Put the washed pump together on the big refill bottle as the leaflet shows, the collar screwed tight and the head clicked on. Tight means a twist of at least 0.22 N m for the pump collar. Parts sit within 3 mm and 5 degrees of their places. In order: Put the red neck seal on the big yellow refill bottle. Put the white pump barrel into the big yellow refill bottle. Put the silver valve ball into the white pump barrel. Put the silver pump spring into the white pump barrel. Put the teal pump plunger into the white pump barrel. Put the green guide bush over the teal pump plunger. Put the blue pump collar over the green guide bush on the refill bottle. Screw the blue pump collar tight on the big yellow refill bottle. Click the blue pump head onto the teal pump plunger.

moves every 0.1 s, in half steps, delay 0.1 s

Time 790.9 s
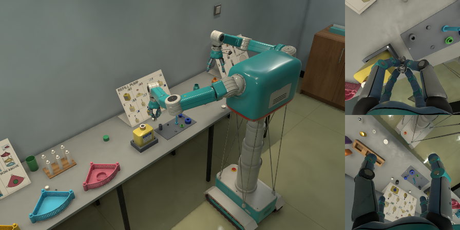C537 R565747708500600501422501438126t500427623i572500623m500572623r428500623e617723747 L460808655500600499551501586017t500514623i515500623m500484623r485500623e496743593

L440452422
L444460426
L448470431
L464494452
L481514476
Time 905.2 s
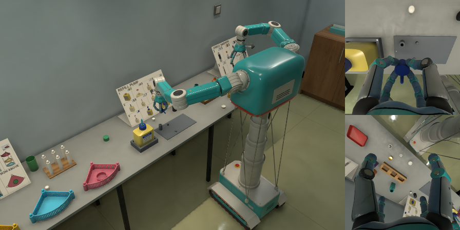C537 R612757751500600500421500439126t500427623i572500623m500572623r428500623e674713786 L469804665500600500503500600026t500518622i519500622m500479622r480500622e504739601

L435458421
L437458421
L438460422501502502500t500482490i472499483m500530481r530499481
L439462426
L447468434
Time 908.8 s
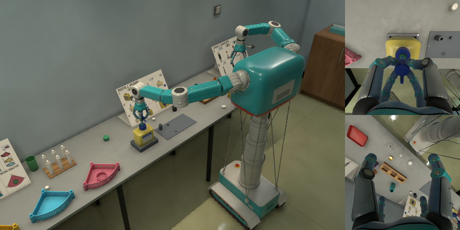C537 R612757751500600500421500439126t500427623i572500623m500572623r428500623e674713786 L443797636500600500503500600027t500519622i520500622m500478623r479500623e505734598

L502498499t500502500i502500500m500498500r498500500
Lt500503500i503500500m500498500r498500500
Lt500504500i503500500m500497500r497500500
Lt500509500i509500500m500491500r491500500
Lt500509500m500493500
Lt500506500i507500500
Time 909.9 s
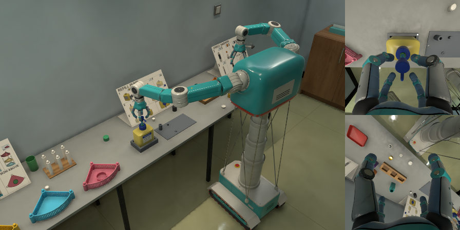C537 R612757751500600500421500439126t500427623i572500623m500572623r428500623e674713786 L443792635500600500503500600050t500532623i532500623m500468623r468500623e505731597

L533430470t500504500i504500500m500496500r496500500e521454449
L552446449t500504500i504500500m500496500r496500500
L568466435m500496500
L575478432500502500500t500505500i505500500m500495500r495500500
L576484434t500503500i503500500
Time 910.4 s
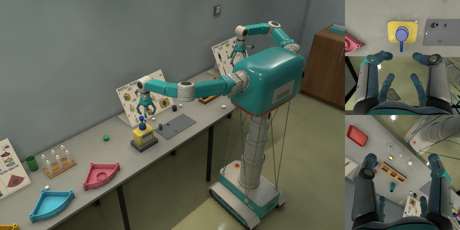C537 R612756751500600500421500439126t500427623i572500623m500572623r428500623e674713786 L458780621499600500503500600061t500537623i537500623m500463623r463500623e516707581

L563490444t500504500i505500500m500495500r495500500e552370519
L545490454500498500500
L525494472t500502500
L510496487
hold
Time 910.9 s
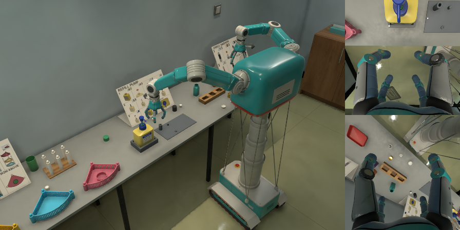C537 R612757751500600500421500439126t500427623i572500623m500572623r428500623e674713786 L468779611500600500503500600069t500541623i541500623m500459623r459500623e525686584

L499496498500500500500
hold
hold
hold
hold
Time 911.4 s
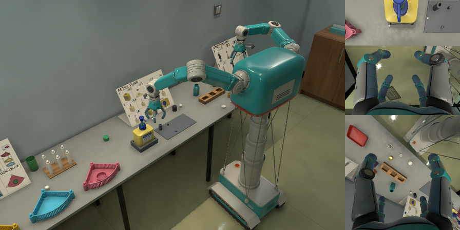C537 R612757751500600500421500439126t500427623i572500623m500572623r428500623e674713786 L468779611500600500503500600069t500541623i542500623m500458623r459500623e525686584

hold
hold
hold
hold
hold
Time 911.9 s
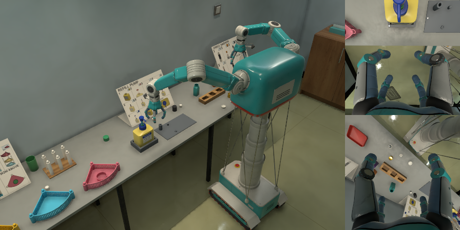C537 R612757751500600500421500439126t500427623i572500623m500572623r428500623e674713786 L468779611500600500503500600069t500541623i542500623m500458623r459500623e525686584

hold
hold
hold
hold
hold
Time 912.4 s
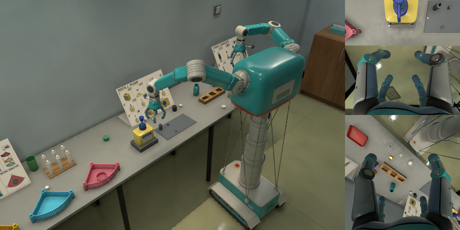C537 R612757751500600500421500439126t500427623i572500623m500572623r428500623e674713786 L468779611500600500503500600069t500541623i542500623m500458623r459500623e525686584

done
